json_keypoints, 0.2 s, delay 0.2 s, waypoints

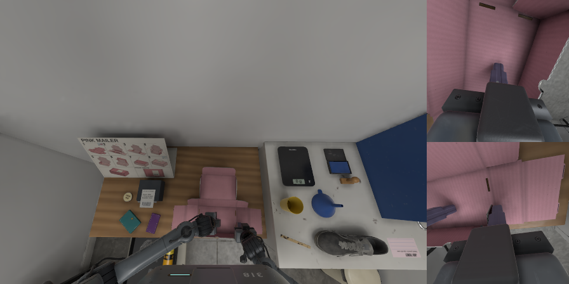R 96 -138 830, 25 9 -96, -2 -99 -10, 0. L 120 -13 818, -1 -26 -96, -100 1 1, 0. Base. Head 0 69. Camera 216 0 1748, 36 0 -93, 0 -100 0
{"right": {"points": [66.2, -148.9, 945.8, 96.3, -127.6, 831.1, 95.9, -147.5, 829.1]}, "left": {"points": [120.9, 18.8, 933.5, 109.7, -12.6, 817.8, 129.7, -12.9, 817.7]}, "base": [0.0, 0.0, 0.000], "head": [-0.001, 1.200]}

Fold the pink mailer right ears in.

{"right": {"points": [48.4, -101.5, 939.7, 78.3, -79.5, 825.2, 78.0, -99.6, 823.0]}, "left": {"points": [121.9, 19.7, 921.5, 111.2, -11.8, 805.8, 131.3, -12.0, 805.7]}, "head": [0.000, 1.200]}
